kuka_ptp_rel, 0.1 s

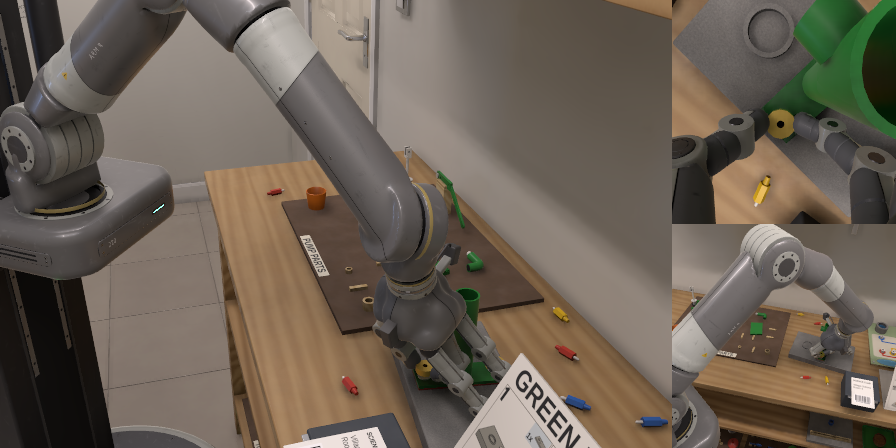R joints 9 41 -3 93 14 58 -28, 661 -27 61, 7 33 -94, 94 -33 -5, 19, tips 0 -25 175, 30 116 165, 0 17 176, -30 118 162. Torso joints 740. Camera 818 -793 675, -31 83 -46, 94 35 0

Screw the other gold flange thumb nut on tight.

PTP_REL {A1 -2.66, A2 -1.77, A3 -2.36, A4 3.77, A5 5.47, A6 -5.88, A7 9.88}
GRIP(4.6)
SET_thumb({thumb_x 0.0, thumb_y -7.0, thumb_z 1.9})
SET_index({index_x 0.0, index_y 4.5, index_z -4.0})
SET_middle({middle_x 0.0, middle_y 8.3, middle_z 2.6})
SET_ring({ring_x 0.0, ring_y 3.9, ring_z -3.4})
